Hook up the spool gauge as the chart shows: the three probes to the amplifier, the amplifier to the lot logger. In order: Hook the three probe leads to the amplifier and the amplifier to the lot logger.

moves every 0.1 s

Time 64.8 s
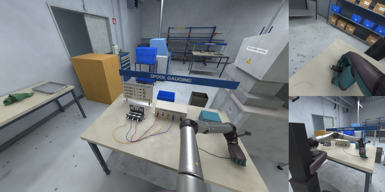C534 R662688327531595496489500401005t518531607i519559609m506543574r490540566l479539559e563616340

Rt500508496i501492495m500500499r500500499l500500499
Rt502516491i503485489m501500497r500500497l500500498
Rt503522486i505478484l501500497
Rt502519489i504481487m500500497r500500497
R500498499t502516492i504483490m500500497r500500497l501501497
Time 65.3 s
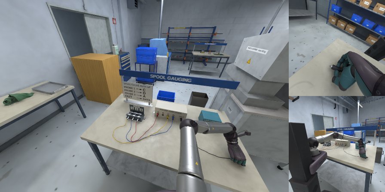C534 R661688327531595496489500401001t518534605i518558607m507543571r490540563l479539557e563616340

R500491499t501511495i502487493m500500497r500500497
R499482499500499500500t501508497i502489495m500500497r500500497l500500498
R497474501500494500500t501509496m500500497r500500497l500500498
R495470504500488500500
R491473511500483500500t503509495i500488493m500500497r500501498l500501498
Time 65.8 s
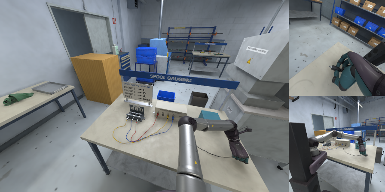C534 R661679328531595499498500400002t517534606i519559608m506543566r491540558l479540553e559611341

R487478518500480500500
R483485523500479500500
R481490526500478500500m500501498r499501499l500501499
R480493527500478500500
R481495527500478499500
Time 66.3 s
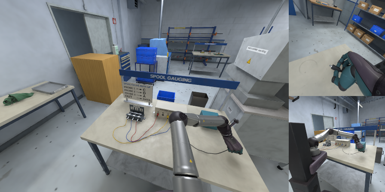C534 R653673340529595509531500405002t519534606i518558608m506544563r490541557l478541551e545602342

R481497527500478499500t500509496m500501500r500501499l500501499e470491500
R481499528500478500500e472491499
R480499528500478500500
R481500528501478500500
R481500527501478500500
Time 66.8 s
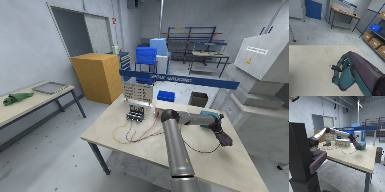C534 R645673353525595519562500421003t518534606i518558608m506545563r490542556l478542551e533598341

R482500528500479500500
R482500528500479500500
R482501529500478500500
R483501528501478500500
R485502529500478500500
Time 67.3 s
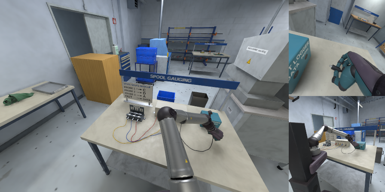C534 R637674367517595526584500446003t518534606i518558608m506545563r490542556l478542551e527591338

R488503528500480500500
R492505527500482500500
R498507524501487500500
R502508520501492500500
R503506513
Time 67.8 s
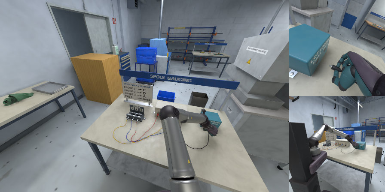C534 R634677378511595529594500466003t518534606i518558608m506545563r490542556l478542551e530588337

hold
hold
hold
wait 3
R503499508500498500500
R507499516499497500500
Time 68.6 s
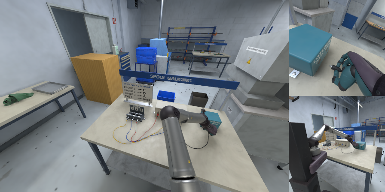C534 R635677380510595529594500467003t518534606i518558608m506545563r490542556l478542551e531589338

R509500520499497500500
R508500517499498500500
R505499513
R503499509
R502499507500501500500
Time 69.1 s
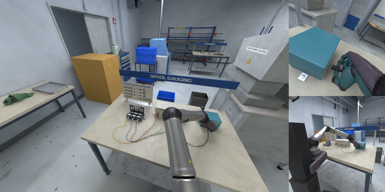C534 R638678388509596528595499470003t518534606i518558608m506545563r490542556l478542551e535593339

R501498508501503500500
R500498508501504500500
R500498509501503500500t501512494i503486491r500501500
R500499510500503500500t502514493i503484490
R501499511500502500500t503516491i504482488
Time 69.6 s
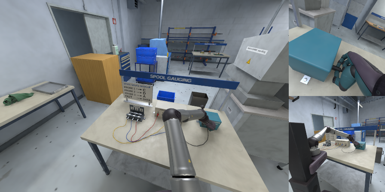C534 R638677390511595528594500465002t516534605i518558608m506545563r490542556l478542551e535596341

R501498511t504518490i504480486
R500498511501500500500t505520489i504478484
Rt506520488
R499498508
hold
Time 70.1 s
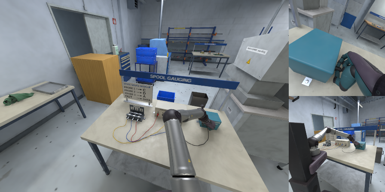C534 R639678392511596527593500463002t515535605i519558608m506545563r490543556l478542550e536598342

hold
R499498503500496500500
R499499499500493500500
R499499497500493500500
R499499496500495500500t504521487
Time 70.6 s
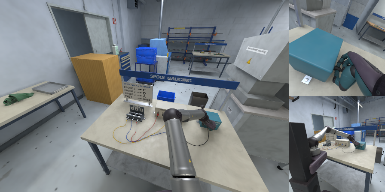C534 R639678391510595528594500467002t517535605i519558608m506545563r490543556l478542550e536596341

hold
hold
hold
R499499499t502516491i503482489
Rt500506497i501493497
R499499500t500499500i500501500
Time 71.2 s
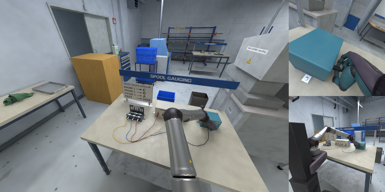C534 R639678390509596528595500470002t517535605i519559608m506545563r490543556l478542550e536594340

Rt500496501i500503499
R500498499t500495501i500504499
R500495498t500493500i499506499m500499505r500500503l500498504
R499490496t500496500m500500506r500499504l500499503
R498485492t500495500i499506500m500500506r500498507l501498506
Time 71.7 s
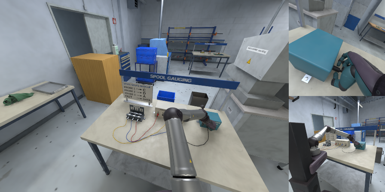C534 R638676390509596528595500470013t517527606i518566607m506544567r490542558l478541553e536593340

R497478485t498489502i497513502m500500506r500499504l500499502
R498474476t498489502m500499505r499501503l501498503
R502472465t499491502m500499504r500500502l501499503
R508473456500501500500i500503500r500500502l501500504
R513475452t500498500l500500502
